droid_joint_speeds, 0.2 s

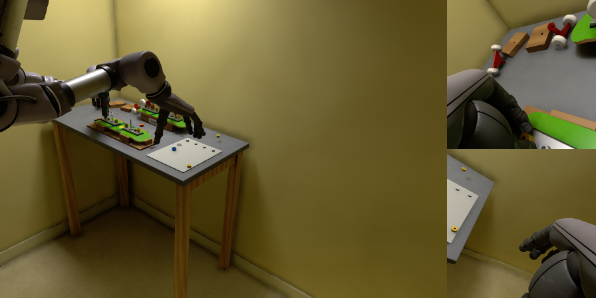R joints -36 30 139 9 -65 24, 307 -330 1006, 0 0 -100, 100 0 0, 96, tips 15 -12 123, 26 105 124, 5 106 125, -16 106 122, -40 102 103. L joints -12 -2 94 -38 -70 78, 356 355 849, 0 0 -100, -37 -93 0, 7, tips 15 -34 125, 21 -56 126, 5 -57 126, -11 -40 66, -27 -38 59. Torso joints 764. Base. Camera -116 -1002 1348, 61 67 -43, 77 -64 8

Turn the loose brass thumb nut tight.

[0.02, -0.01, 0.00, 0.01, -0.01, -0.01, 0.00, 0.000, 0.000, 0.000, 0.000, 0.000, 0.000, 0.000, 0.000, 0.000, 0.000, 0.000, 0.000, 0.000, 0.000, 0.000, -0.42, 0.42, 0.43, 1.04, 1.04, -1.91, 1.00, 0.008, -0.054, -0.020, -0.002, 0.026, -0.013, 0.000, 0.027, -0.012, 0.001, 0.000, -0.012, 0.000, 0.001, -0.012, 0.000, 0.000, 0.000, 0.00]
